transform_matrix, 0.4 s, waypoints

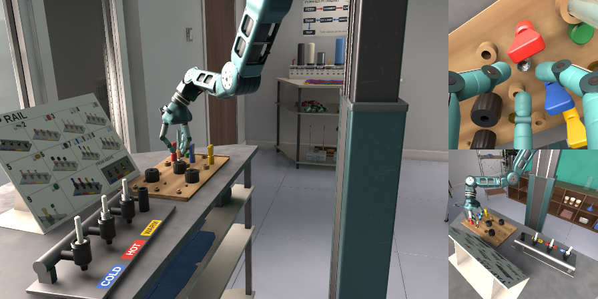R 436 -298 62, 0 1 -100, -92 -38 0, 29, tips 0 -23 153, 20 11 152, -20 11 153. Base. Camera 43 930 439, 18 -94 -29, -98 -18 -3
matrix: 0.382 -0.924 -0.002 0.436 -0.924 -0.382 0.007 -0.298 -0.007 0.000 -1.000 0.062; gripper: 0.029; thumb: 0.000 -0.023 0.153; index: 0.020 0.011 0.152; middle: -0.020 0.011 0.153
base: 0.000 0.000 0.000

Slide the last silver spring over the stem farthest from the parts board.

matrix: 0.372 -0.928 0.001 0.436 -0.928 -0.372 -0.002 -0.300 0.002 0.000 -1.000 0.059; index: 0.020 0.012 0.152; middle: -0.019 0.012 0.153
